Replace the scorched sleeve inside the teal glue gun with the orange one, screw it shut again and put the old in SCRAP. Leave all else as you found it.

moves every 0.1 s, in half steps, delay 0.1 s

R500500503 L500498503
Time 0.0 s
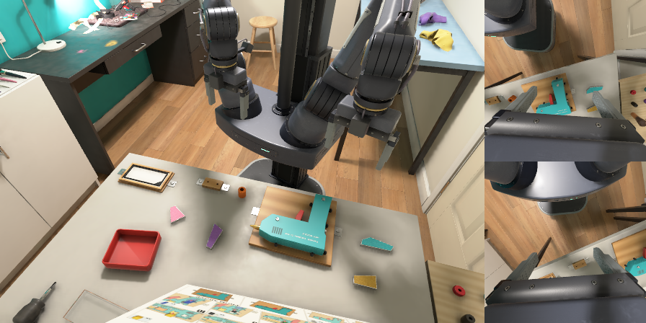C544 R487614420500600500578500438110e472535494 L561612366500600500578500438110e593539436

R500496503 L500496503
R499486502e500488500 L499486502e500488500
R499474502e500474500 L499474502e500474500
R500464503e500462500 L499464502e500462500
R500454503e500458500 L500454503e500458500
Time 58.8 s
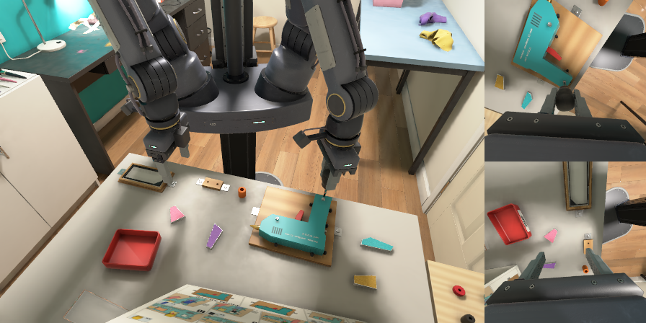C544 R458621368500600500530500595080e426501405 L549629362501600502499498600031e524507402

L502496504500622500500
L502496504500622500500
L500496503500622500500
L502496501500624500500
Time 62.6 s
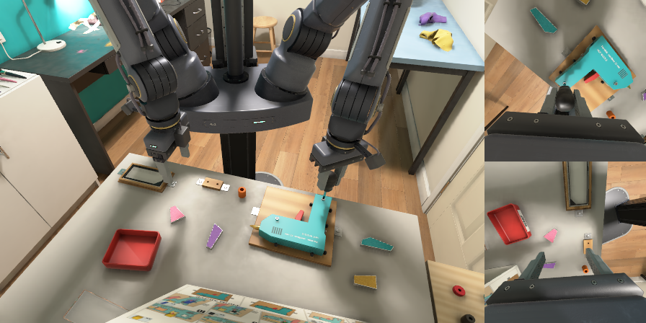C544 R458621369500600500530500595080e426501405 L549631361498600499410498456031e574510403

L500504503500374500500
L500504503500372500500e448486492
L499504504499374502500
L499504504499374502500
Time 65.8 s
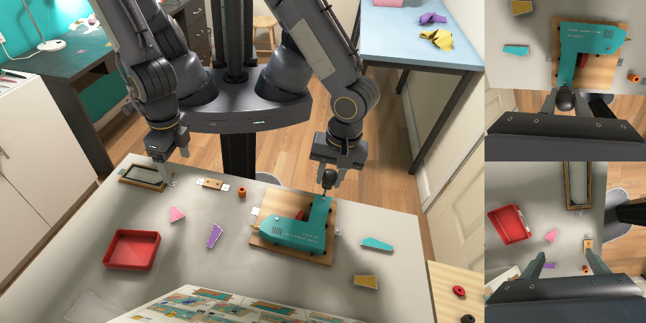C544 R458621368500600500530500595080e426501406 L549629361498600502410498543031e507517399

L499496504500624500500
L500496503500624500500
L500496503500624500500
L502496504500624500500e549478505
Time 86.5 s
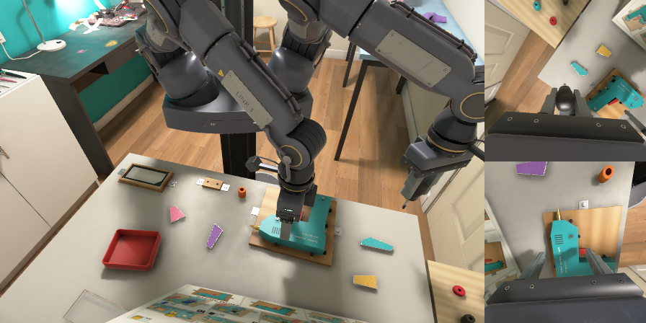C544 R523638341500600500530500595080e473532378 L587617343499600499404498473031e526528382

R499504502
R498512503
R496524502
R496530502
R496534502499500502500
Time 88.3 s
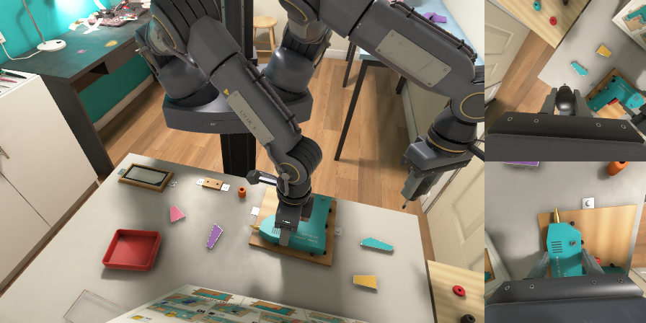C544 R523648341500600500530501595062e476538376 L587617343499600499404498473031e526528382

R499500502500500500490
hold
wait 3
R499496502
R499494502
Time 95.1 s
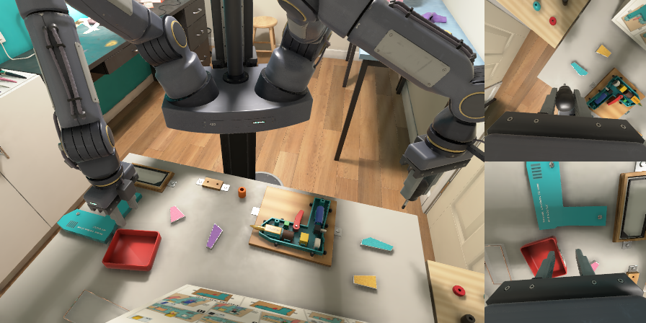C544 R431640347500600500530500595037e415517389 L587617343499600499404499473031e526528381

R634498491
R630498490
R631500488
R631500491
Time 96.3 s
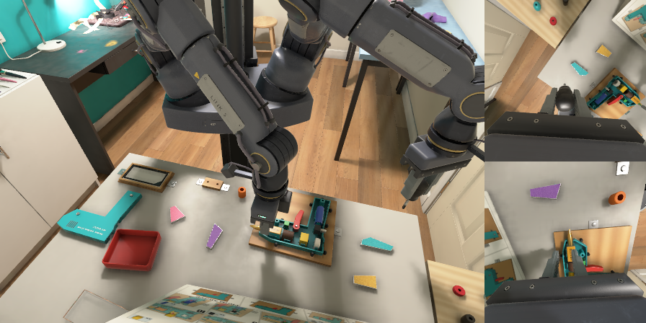C544 R511641339499600500530500595024e468531377 L587617343499600499404498473031e526528382

R532504497
R512502501
hold
hold
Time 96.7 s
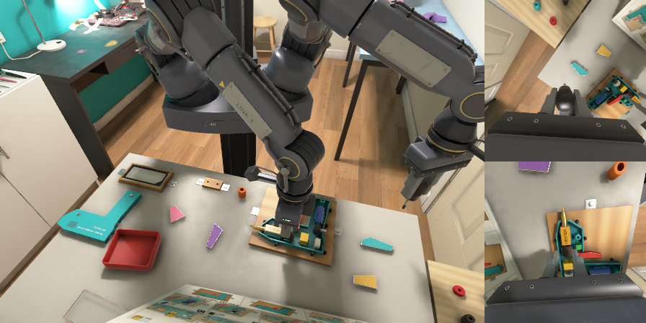C544 R523642338499600500530500595024e474535377 L587617343499600499404498473031e526528382

R497498500
hold
hold
R497498500
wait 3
R499502502
R499506502
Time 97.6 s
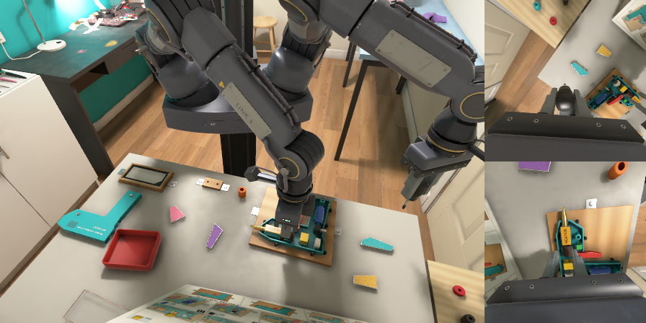C544 R522642338500600500530500595024e474535376 L587617343499600499404498473031e526528382

R498512503
R498518503
R498522503
R499522502
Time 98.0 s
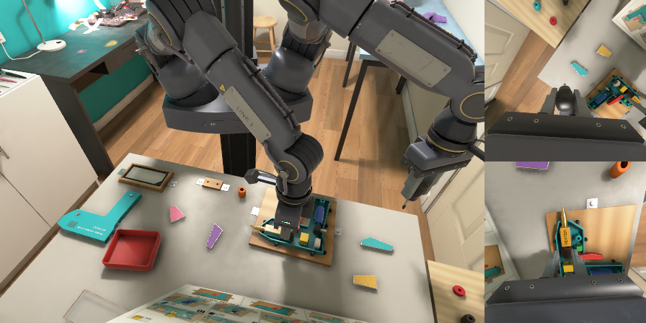C544 R522645338500600500530500595024e474537376 L587617343499600499404498473031e526528382

R499516502
R499510502
R498506503
R499504504
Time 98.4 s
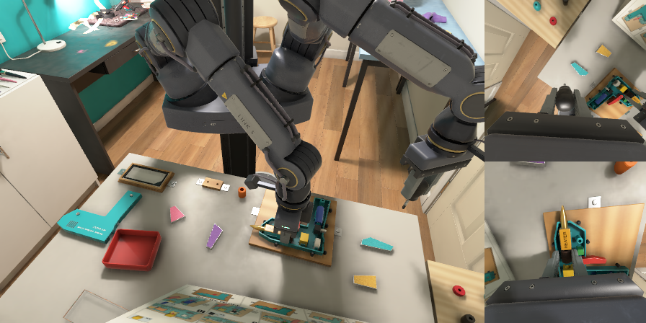C544 R522649338500600500530500595024e475539375 L587617343499600499404498473031e526528382

hold
hold
R499498502500500500493
hold
hold
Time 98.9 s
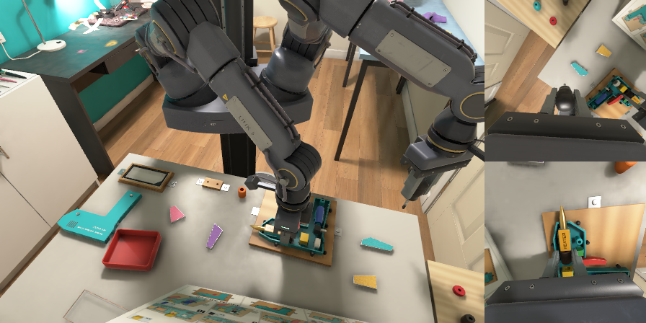C544 R522649338500600500530500595024e475540375 L587617343499600499404498473031e526528382

hold
R497498500500500500493
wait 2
R497498500498500499504
hold
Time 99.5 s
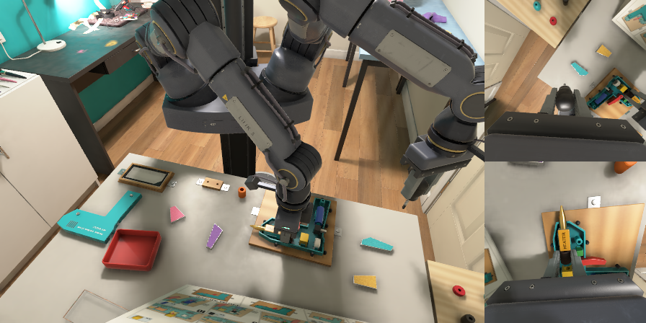C544 R523649338500600500530500595021e475540375 L588617343499600499404498473031e526528382

hold
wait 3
R497496500
R497490500
R497480500
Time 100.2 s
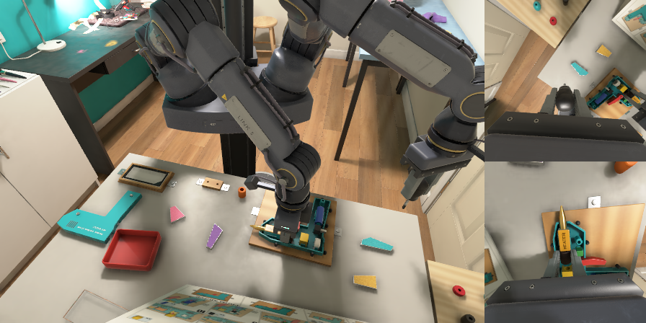C544 R522649338500600500530500595021e475539375 L588617343499600499404498473031e526528382

R497468500
R489456501500506500500
R472448501500514500500
R441460497500528500500
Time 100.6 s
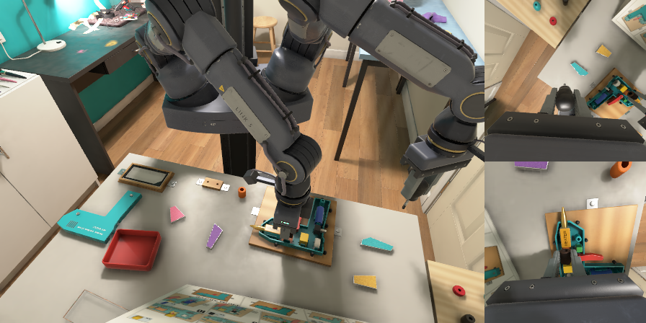C544 R522644338500600499531501595021e473535376 L587617343499600499404498473031e526528382

R415478495502542501500
R397492493503550500500
R387498493500554500500
R381500493500558500500
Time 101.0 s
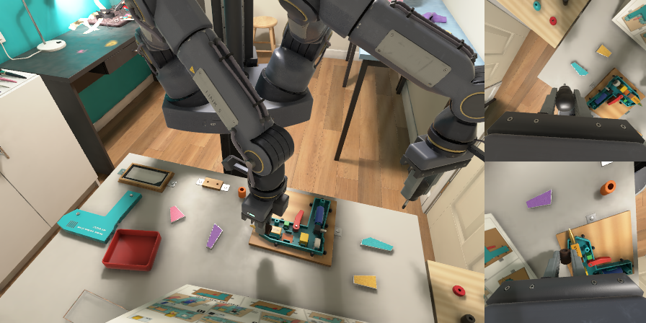C544 R506638337500600500556500583021e464527378 L587617343499600499404498473031e526528381

R384500493500558500500
R384500493500558500500
R382502492500558500500
R382502492500558500500
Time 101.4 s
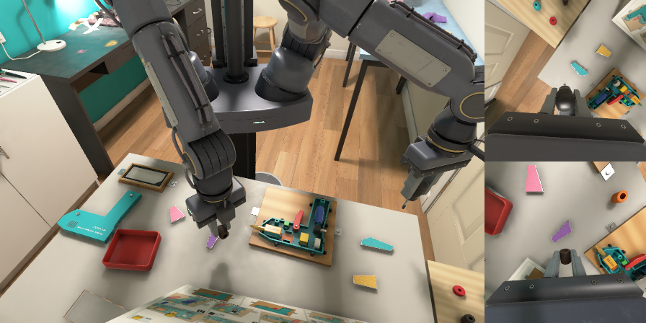C544 R481638335500600500585500553021e452521380 L587617343499600499404498473031e526528382

R384500493502556501500
R382500492499558502500
R384502493499558502500
R385502491500556500500
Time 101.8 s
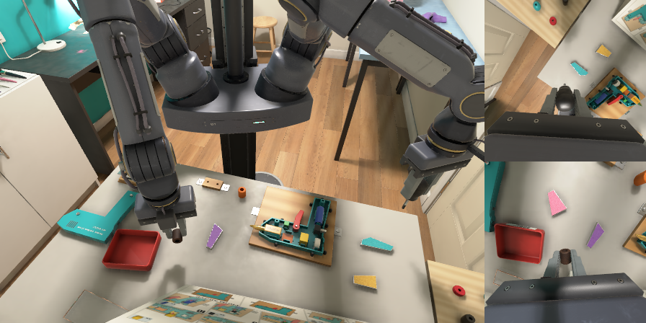C544 R460639334500600500598500519021e442519381 L587617343499600499404498473031e526528382

R391500491500552500500
R414500494500542500500
R446500498500528500500
R472498501499516502500
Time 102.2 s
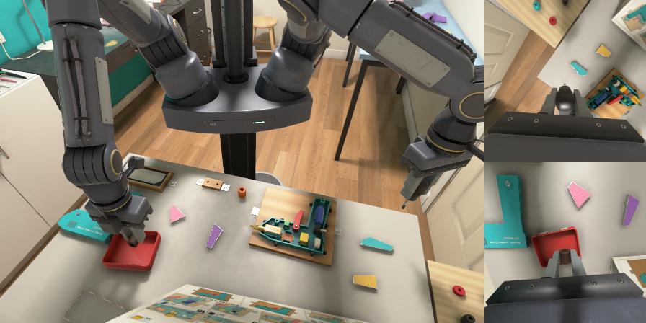C544 R435639332500600500597500477021e432519381 L587617343499600499404499473031e526528382

hold
hold
hold
hold
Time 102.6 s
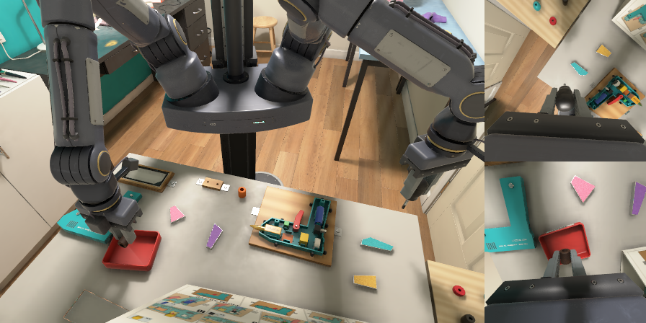C544 R432639332500600500595500470021e431519382 L587617343499600499404499473031e526528382

hold
hold
R502500501
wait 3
R500506503
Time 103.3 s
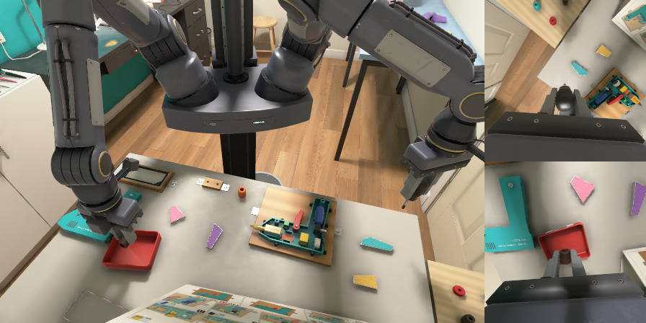C544 R432640332500600500595500470021e431519381 L587617343499600499404499473031e526528382

R500516503
R502530504
R502540504
R502542504
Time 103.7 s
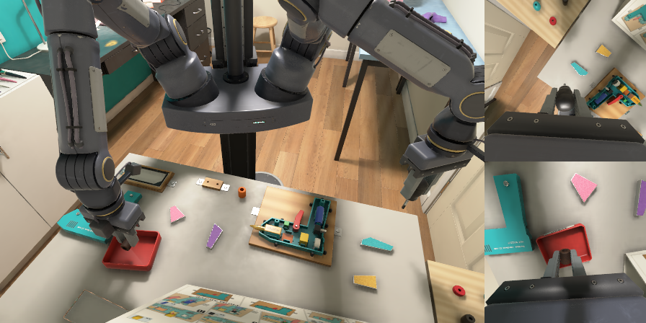C544 R432644332500600500595500470021e432521380 L587617343499600499404499473031e526528382

R500534503
R500520503
R500512503501500498513
hold
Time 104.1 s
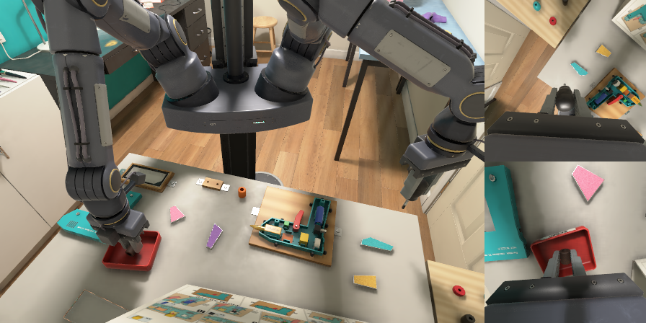C544 R432651333500600500595500470021e432526376 L587617343499600499404499473031e526528382

R499500502
hold
hold
hold
R500488503
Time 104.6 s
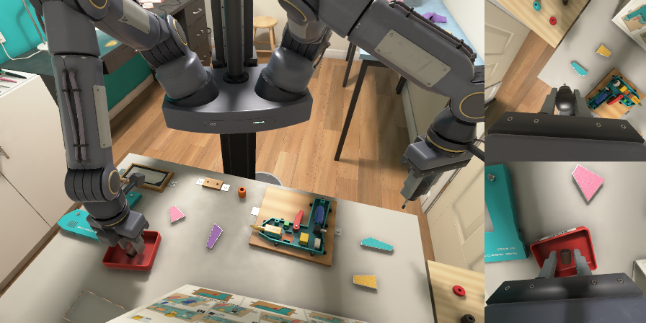C544 R432651332500600500595500470034e431527376 L587617343499600499404499473031e526528382

R502476504499500502500
R508460506498502503500
R515452510498504503500e512468524
R513466510e491478518
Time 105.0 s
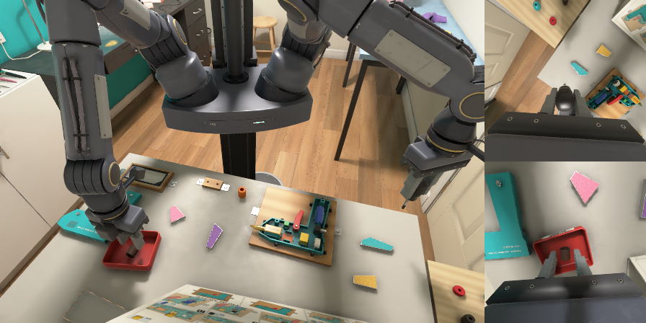C544 R433646333499600499595501469034e432523378 L587617343499600499404499473031e526528382

R503486505e467498507
Re452510500
R499500502e450514502
Re448516502
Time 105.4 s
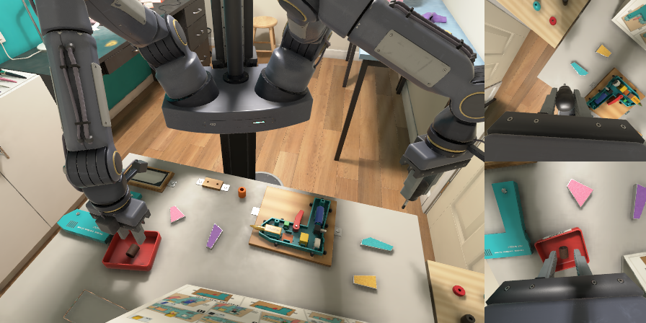C544 R434643334498600499595501468034e427521381 L587617343499600499404499473031e526528382

Re449518503
Re448520502
Re448524502
R502498501500502500511e450526502
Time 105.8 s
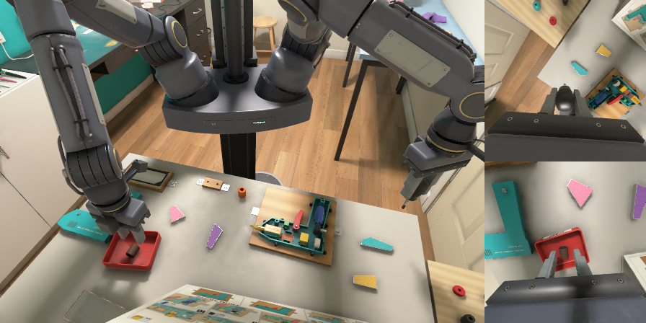C544 R434643334498600499595501468034e417524382 L587617343499600499404499473031e526528382

R517490514498508506500e485506503
R543476529493516512500e533474506
R571472545489524517500
R584482555487530520500
